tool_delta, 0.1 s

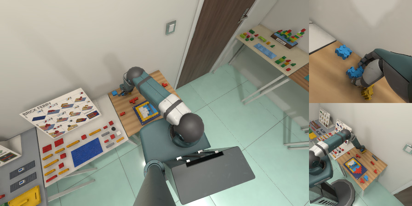R -305 972 567, -14 99 -6, -50 -2 86, 44, tips 15 17 124, 21 76 126, 4 76 126. Base. Camera 994, 0 91 42, 100 0 0

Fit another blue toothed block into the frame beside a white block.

R501499499501488483499t500501500i500500500m500499500 B500500500
